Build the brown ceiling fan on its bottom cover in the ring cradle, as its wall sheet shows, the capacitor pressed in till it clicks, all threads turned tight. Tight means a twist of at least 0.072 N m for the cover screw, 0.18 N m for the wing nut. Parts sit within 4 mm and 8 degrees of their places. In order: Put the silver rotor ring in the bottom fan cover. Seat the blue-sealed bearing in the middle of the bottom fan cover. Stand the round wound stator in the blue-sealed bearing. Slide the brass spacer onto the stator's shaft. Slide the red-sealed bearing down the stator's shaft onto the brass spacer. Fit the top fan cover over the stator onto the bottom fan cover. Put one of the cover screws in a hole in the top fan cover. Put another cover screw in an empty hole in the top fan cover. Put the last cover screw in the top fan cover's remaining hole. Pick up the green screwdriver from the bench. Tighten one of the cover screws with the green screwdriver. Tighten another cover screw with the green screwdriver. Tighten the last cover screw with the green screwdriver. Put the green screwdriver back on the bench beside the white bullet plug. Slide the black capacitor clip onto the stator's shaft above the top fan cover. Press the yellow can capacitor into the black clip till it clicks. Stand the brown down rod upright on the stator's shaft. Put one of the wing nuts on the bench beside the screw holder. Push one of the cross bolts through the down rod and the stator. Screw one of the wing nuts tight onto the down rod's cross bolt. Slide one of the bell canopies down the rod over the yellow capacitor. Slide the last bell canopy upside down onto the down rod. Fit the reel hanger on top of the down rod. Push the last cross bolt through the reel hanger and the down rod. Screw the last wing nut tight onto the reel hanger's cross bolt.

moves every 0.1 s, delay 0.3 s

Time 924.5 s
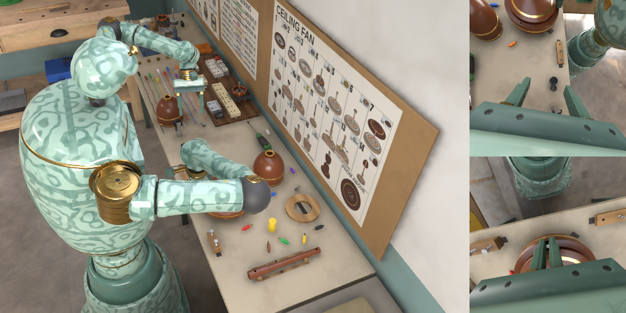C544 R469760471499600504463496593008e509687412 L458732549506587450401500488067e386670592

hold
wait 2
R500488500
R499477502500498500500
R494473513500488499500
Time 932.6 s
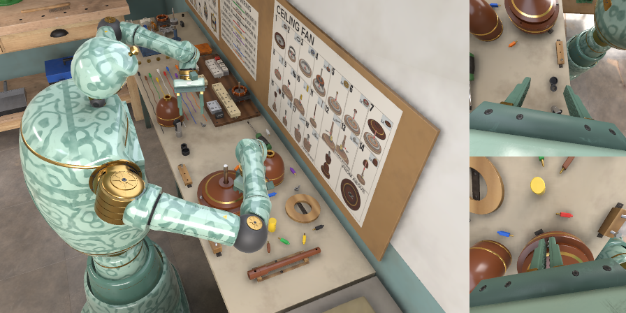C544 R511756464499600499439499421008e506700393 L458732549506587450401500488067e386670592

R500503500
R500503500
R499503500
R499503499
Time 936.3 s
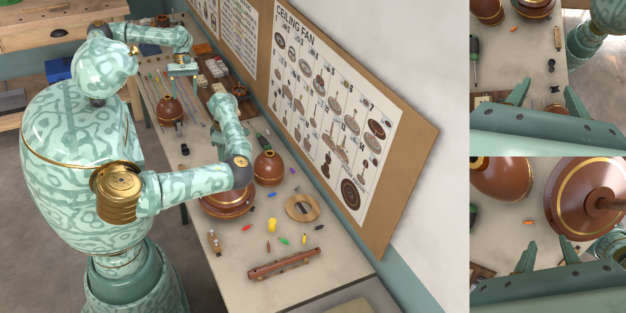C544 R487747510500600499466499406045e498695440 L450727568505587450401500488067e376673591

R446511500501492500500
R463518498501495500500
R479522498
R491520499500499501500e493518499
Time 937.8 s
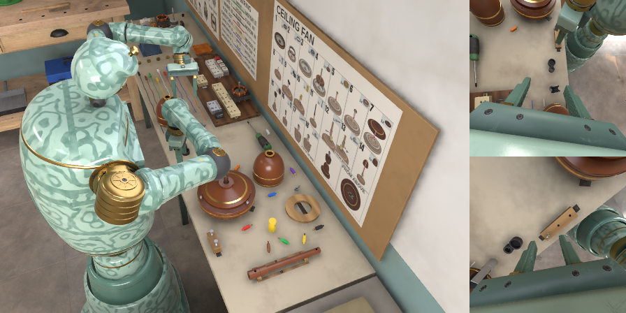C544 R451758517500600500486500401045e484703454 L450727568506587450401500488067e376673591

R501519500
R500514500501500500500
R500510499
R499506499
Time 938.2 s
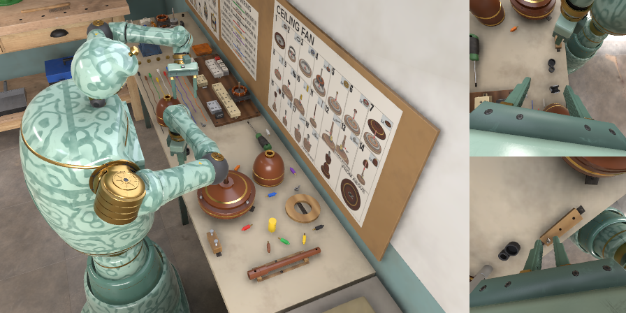C544 R451766517500600499486499401022e482707453 L451727568505587450401500488067e376673591

hold
hold
hold
hold
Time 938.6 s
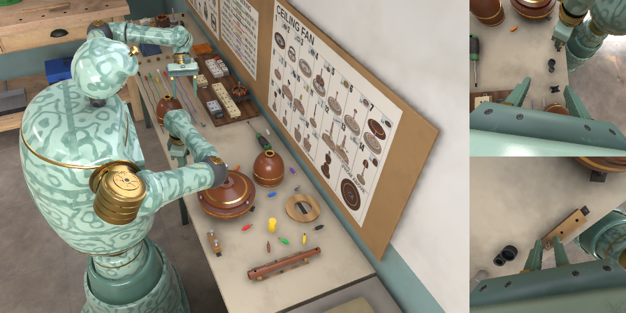C544 R451770517500600500486500401022e481710453 L451727568506587450401500488067e376673591

R500499500500500500478
hold
hold
hold
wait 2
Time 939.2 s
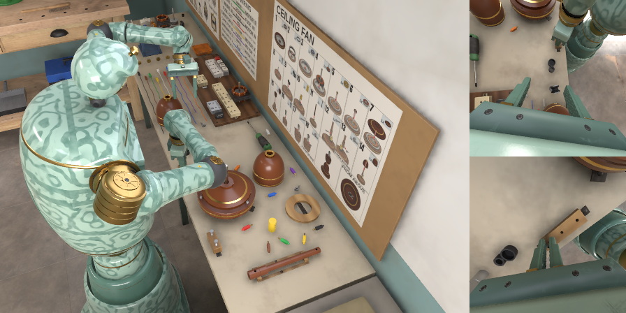C544 R451770517500600500486500401008e481710453 L451727568506587450401500488067e376673591

R500489499
R502477498500498500500
R514469495500486500500
R527469490499472500500
R540476485499459500500e521495478
R548485482499451500500
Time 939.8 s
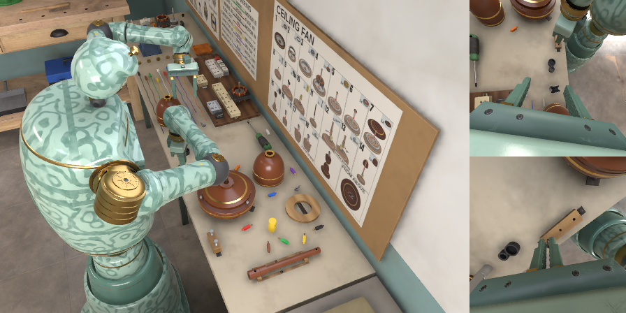C544 R452764517500600501489501401008e483707453 L450727568506587450401500488067e376673591

R552490481500447500500
R551492481500447499500
R547493483500451499500
R542494485499457499500
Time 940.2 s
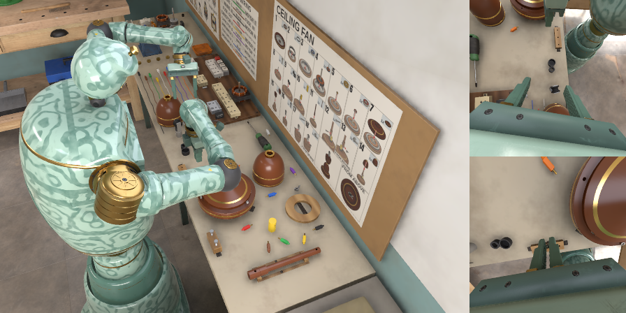C544 R469755511500600500548500412008e491704445 L451727568506587450401500488067e376673591

R533495488499466500500e505506486
R525496491500474500500
R517498493500481500500
R512498495500487499500
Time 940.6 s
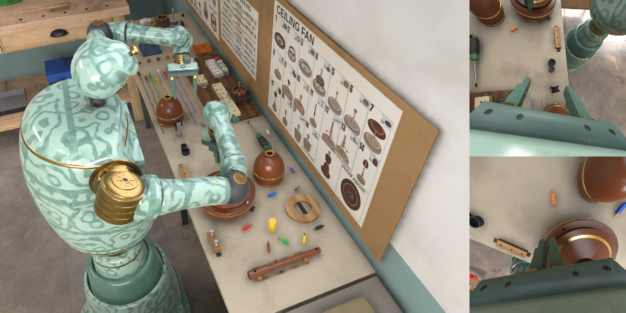C544 R488752504500600500592500461008e497706434 L451727568506587450401500488067e376673591

R506499497500493499500
R502499499
hold
hold
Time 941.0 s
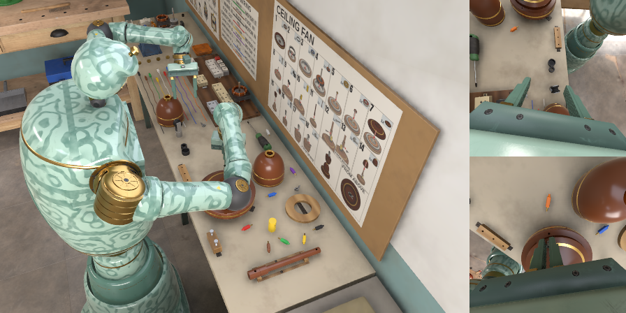C544 R495751501500600500599500485008e498708431 L451727568506587450401500488067e376673591

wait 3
R501506503
R501512505500500499500
R501513504
R500510502
R500506500
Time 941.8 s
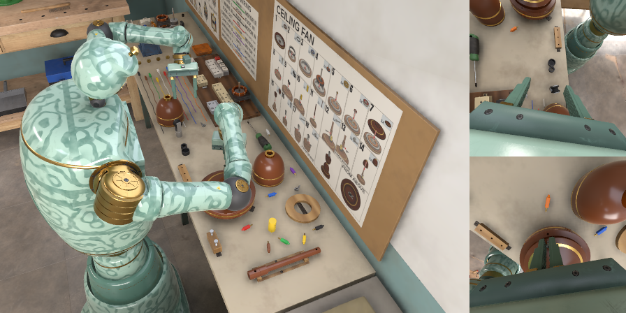C544 R495752502500600500599499486008e497709432 L451727568506587450401500488067e376673591

hold
hold
hold
hold
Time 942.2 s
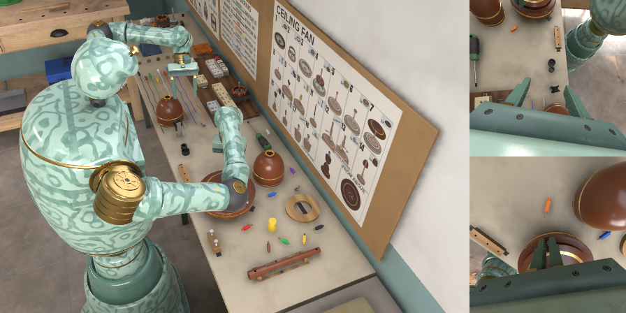C544 R495756503501600500599499486008e495711432 L451727568505587450401500488067e376673591

R500501500
R500503500
R499503500
R499503499500500499500
R500503499
R500503499
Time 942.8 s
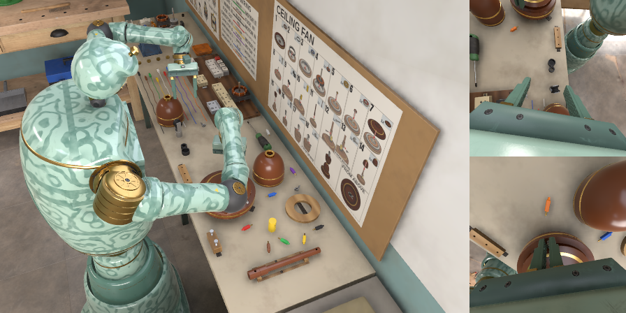C544 R495757503501600500599499486008e495712432 L451727568505587450401500488067e376673591

R500502500
R500503500
R499503500
R499503500
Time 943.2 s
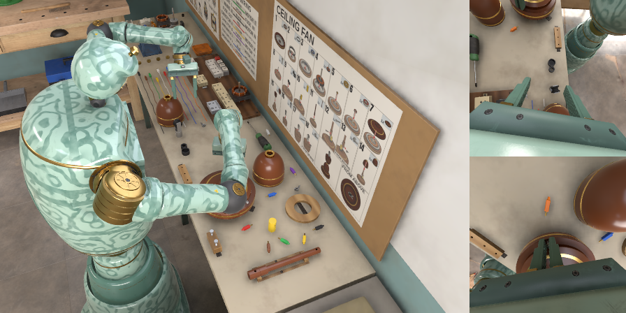C544 R495759503502600500599498486008e495713432 L451727568506587450401500488067e376673591

R499503500
hold
hold
hold
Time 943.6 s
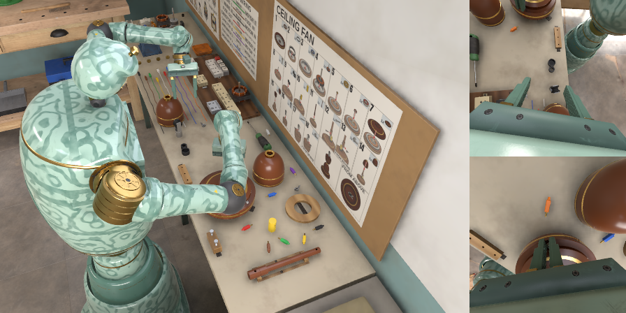C544 R495760503502600500599498486008e494713432 L451727568506587450401500488067e376673591

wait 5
R500499500500500500512
hold
hold
R500500499
hold
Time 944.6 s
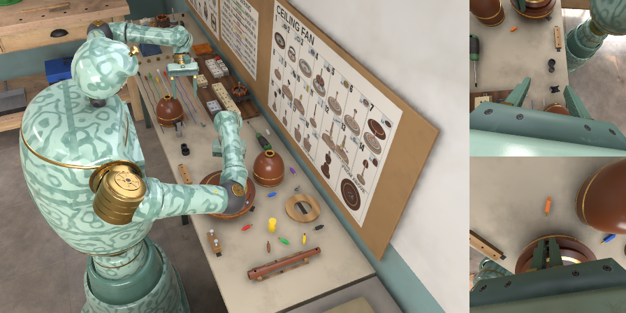C544 R495760503502600500599498486020e494714432 L451727568506587450401500488067e376673591

hold
R499498500 L501500499500501499480
R499491500 L508503498502508496500
R500483499 L516507497505516492500
R501482499 L527512495508526487500
R500485499 L535515493510534482500
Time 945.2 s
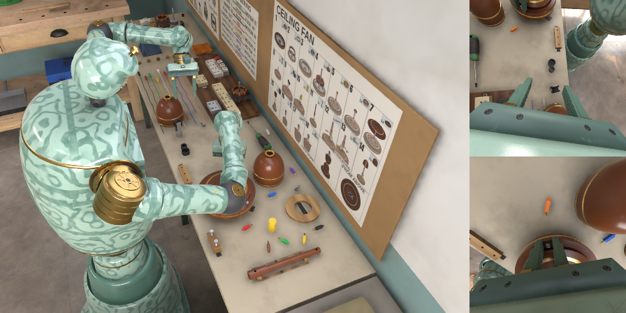C544 R495760503502600500599498486020e494714432 L451727568506587450401500489047e376673591

R499491500 L541519491511541480500
L545520491512545479500
L547520490513547480500e549501494
L547520490514548481500e549504491
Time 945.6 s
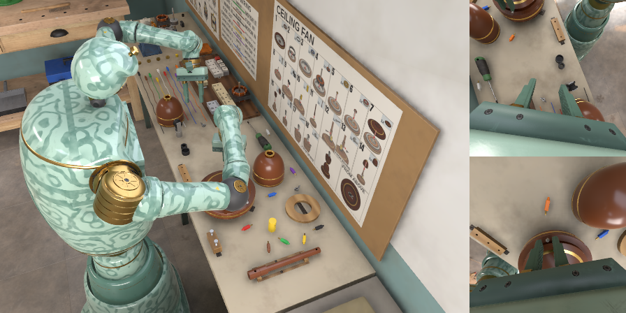C544 R495754503502600500599498486020e496709432 L461732566505590457404516524047e387671592

L547520490514549483500e548508488
L547521491514549485500e547512485
L548520491514550487500e547514481
L548520491514550488500e545516478
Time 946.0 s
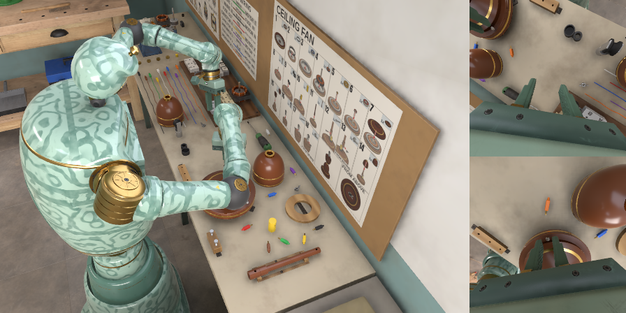C544 R495753503502600500599498486020e497709432 L480740562506595471447528580047e408671590

L548520491514550490500e546517473
L547519491515550492500
L543517492514546494500
L538515493513541496500
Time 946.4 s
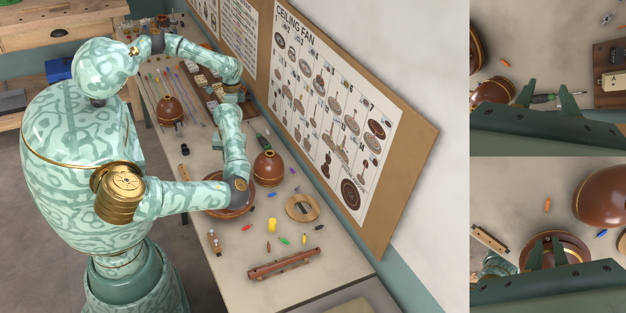C544 R495753503502600500599498486020e497709432 L500749559507599485519514597047e428677582

L530512495511532497500
L522509496508524498500
L515506498506517498500
L511503499505512499500
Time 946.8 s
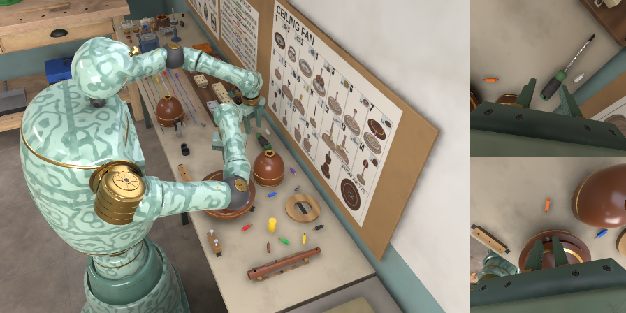C544 R495753503502600500599498486020e497709432 L518757555509600498576495565047e444684569

L506502499503506499500
hold
hold
L500499500500500500500
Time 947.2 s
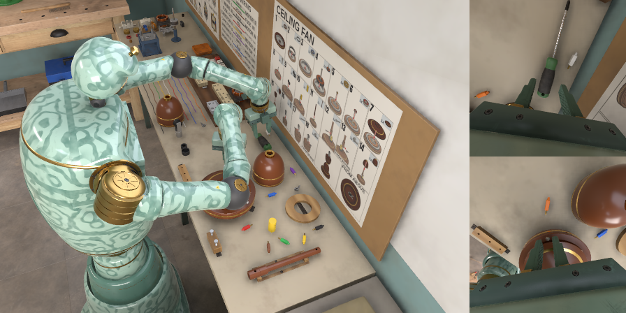C544 R495753503502600500599498486020e497709432 L525760554511599504590489541047e450688562

L500499500
hold
hold
hold
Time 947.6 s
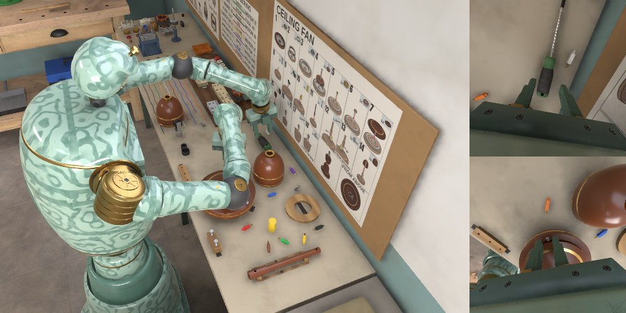C544 R495753503502600500599498486020e497709432 L526760554511599505591488539047e450688561

hold
L498509502
L497519505
L497523505
L499519503
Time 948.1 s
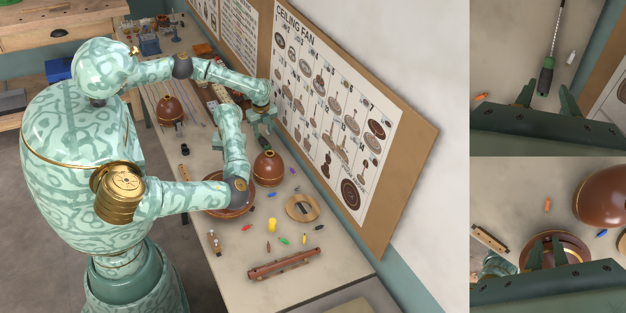C544 R495753503502600500599498486020e497709432 L526761554511599505591488539047e450689561

L500514501
L501510500
L501505500
hold
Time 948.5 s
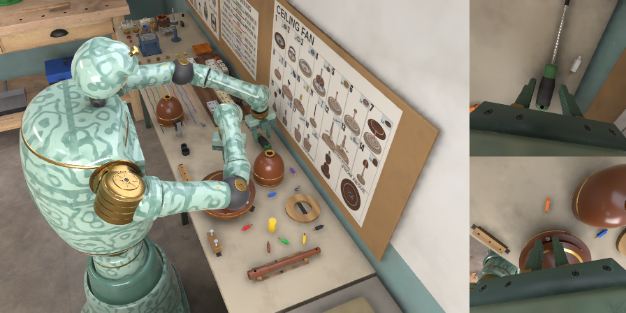C544 R495753503502600500599498486020e497709432 L525770556511599505591488539047e450694559

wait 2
L499500500
L500501500
L500503500
L500503499
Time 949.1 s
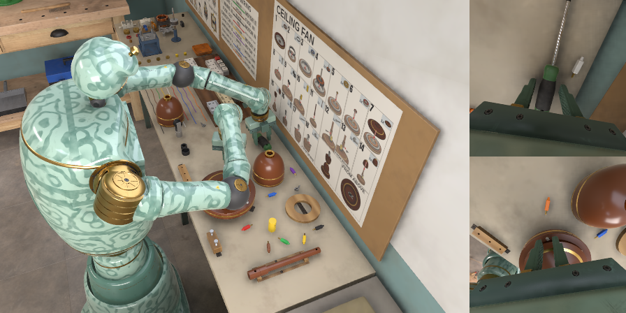C544 R495753503502600500599498486020e497709432 L525771556511599505591488539047e451695558

L499503499
L499503500
L499503500
L499499500
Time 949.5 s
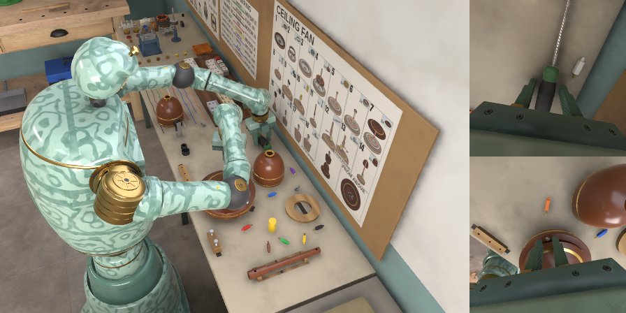C544 R495753503502600500599498486020e497709432 L526772556511599505591488539047e451696558

hold
L500499500
hold
hold
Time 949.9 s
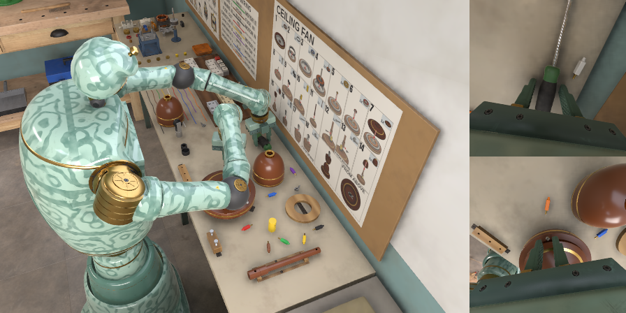C544 R495753503502600500599498486020e497709432 L525773556511599505591488539047e451696558

hold
hold
L500497500
hold
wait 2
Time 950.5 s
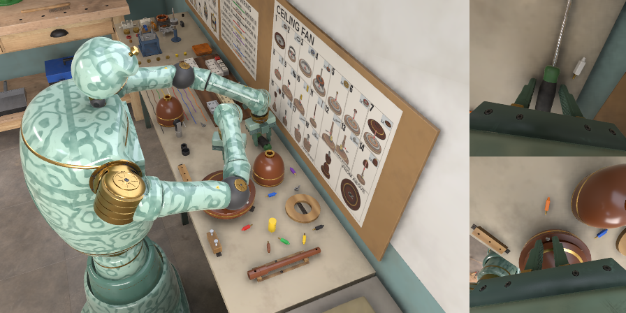C544 R495753503502600500599498486020e497709432 L525773556511599505591488539047e451696558

L499500500500500500460
L499500500500500500460
L499499500500500500462
hold
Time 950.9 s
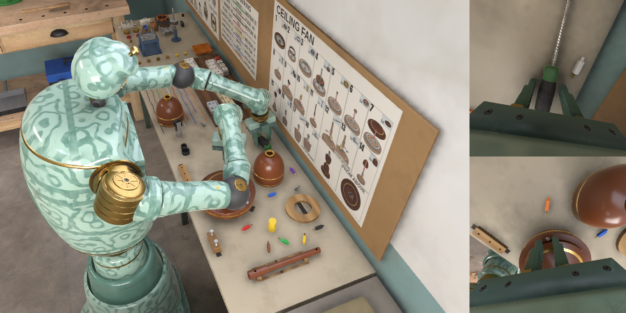C544 R495753503502600500599498486020e497709432 L526772556511599505591488539038e451695558

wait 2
R499488499500500500540 L500488500
R499476499 L499476499499500499500
R499462500501497500500 L494464493496500498500
R496453501503492501500 L488458486491500496500
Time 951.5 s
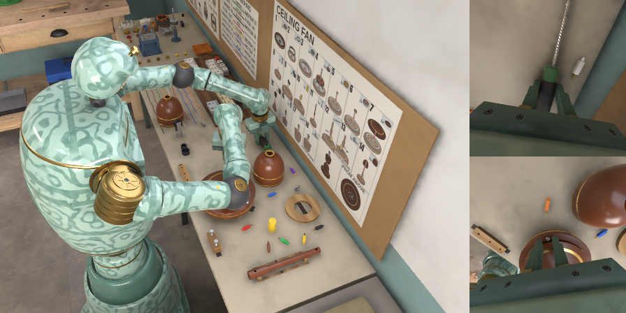C544 R495753503502600500599498486020e497709432 L525772556511599505591488539031e451695558

R494443502505487502500 L479456474483500493500
R491438502507482502500 L471457464476500491500
R490436502508479502500 L467458459472501489500e452495538
R489437502509477503500 L466459457470501489500e454500531
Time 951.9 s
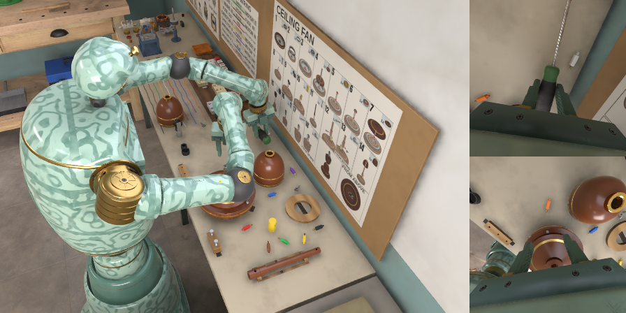C544 R495739503502600502600499491060e500699432 L523759553515599499591487540031e446689566

R489442502508478503500 L465459457470501489500
R490449502507481503500 L465459458470501490500
R492460502505486502500e499483504 L465458458469502490500
R494470501504489502500 L465459459470502490500
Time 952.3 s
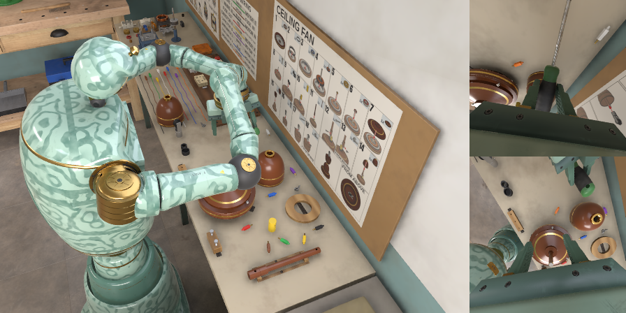C544 R490710504495599515597501524060e504683431 L509740535531586460589489545031e423687584

R496479500503492501500 L468462464473502490500
R497485500502495501500 L472466469476502492500
R499492500 L479473476481501494500
R499497500500499500500 L484480482485501496500
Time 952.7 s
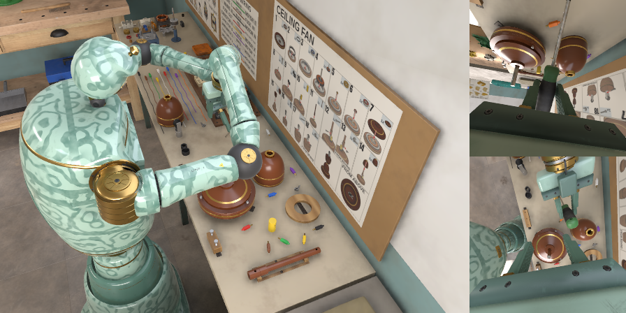C544 R488695505490597520591501541060e504678433 L497726520540562432588494547031e410690588

L488486487489501497500
L491490490493501497500
L495494494496500498500
hold
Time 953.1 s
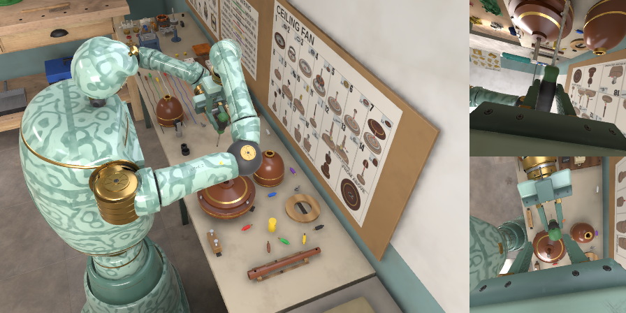C544 R487691505488597522589501545060e504676433 L488714510543537418589499546031e400694589

hold
hold
hold
hold
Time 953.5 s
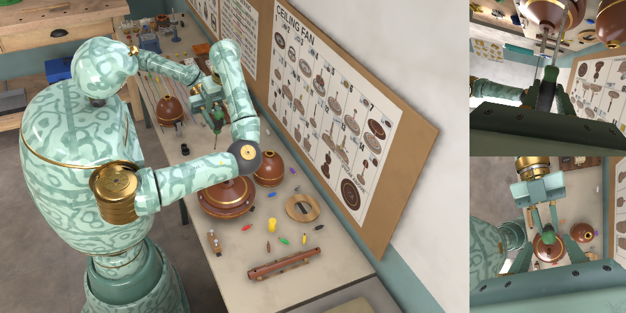C544 R487691505488597522589501546060e504676433 L485712507544530415589500546031e398696589

hold
R500510500500500500495
R500521500
R499526502
R497525504
R496521504
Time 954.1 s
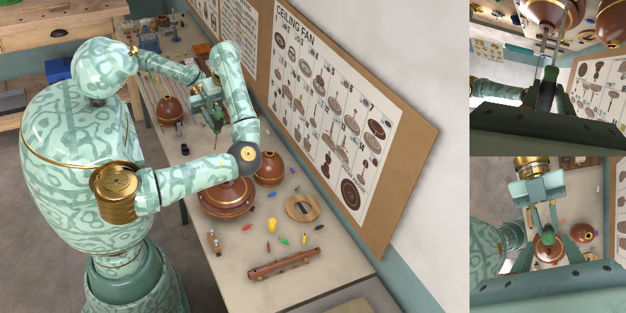C544 R487694505488597521589501546055e504677433 L485712507544530415589500546031e398696589

R497516503
R498511502
R499508502
R499504501
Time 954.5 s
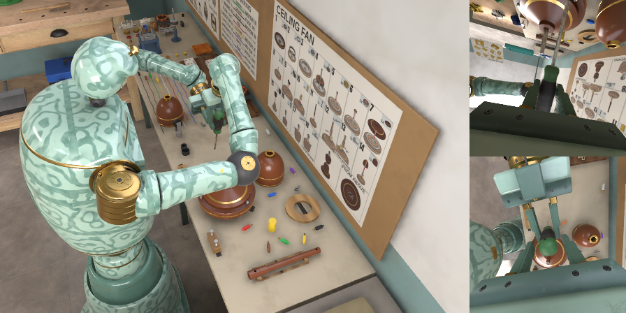C544 R486704506488597521589501546055e503686433 L485712508544530415589500546031e398696589

hold
hold
hold
hold
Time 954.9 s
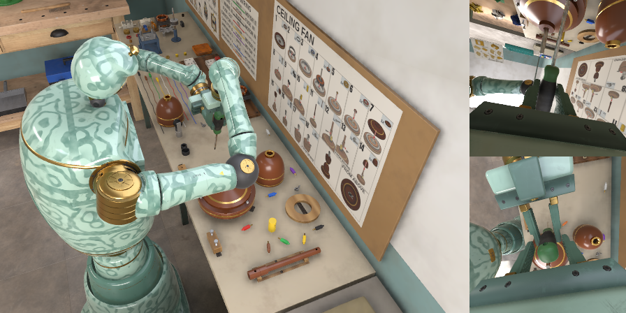C544 R486707507488597521589501546055e502689434 L485712507544530415589500546031e398696589

hold
R499499499
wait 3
R500499500500500500460
R500499500500500500460
R499499500500500500460
R499500499500500500490
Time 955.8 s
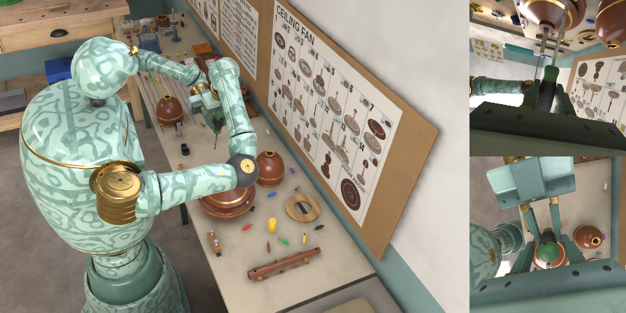C544 R486707507488597521589501546055e502689434 L485712507544530415589500546031e398696589

R499500499500500500490
R499500499500500500490
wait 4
L500499500500500500524
hold
hold
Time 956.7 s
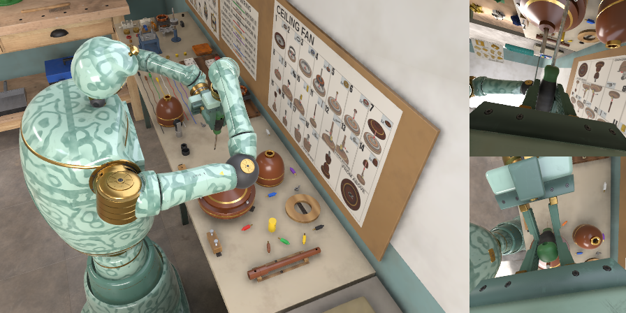C544 R486707507488597521589501545031e502689434 L485712507544531415589499546031e398696589

R500499500
hold
hold
hold
L495496509
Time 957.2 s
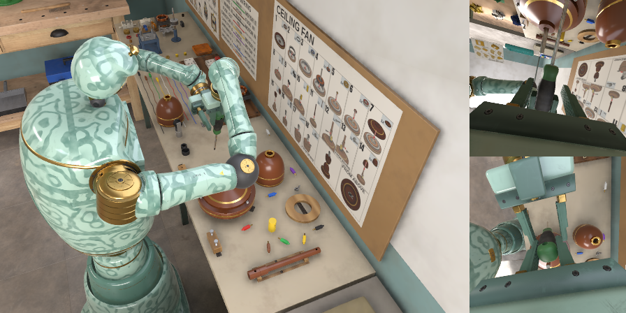C544 R486707507488597521589501545031e502689434 L485712507544531415589499546055e398696589

L489493520
L484490532e472485505
L486493539
L502509541
L520528537
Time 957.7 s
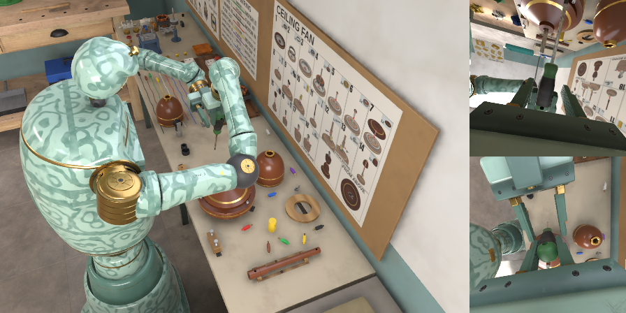C544 R486707507488597521589501545031e502689434 L483710511544531415589499546055e395694590

L530536529e522527493
L529535521e523533490
L523529514e519530489
L517522510e515524490
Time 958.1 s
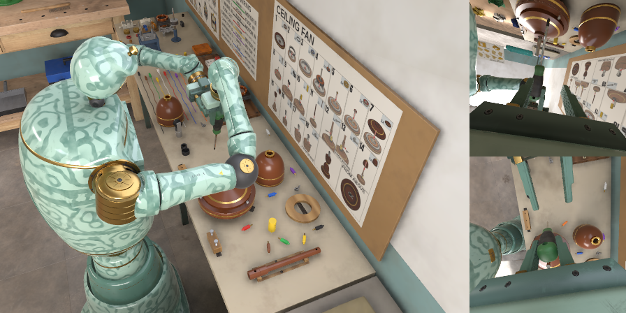C544 R486707507488597521589501545031e502689434 L485716529543530415589499545055e392696590

L513516507e511517492
L509512505e508512494
L505506503
hold
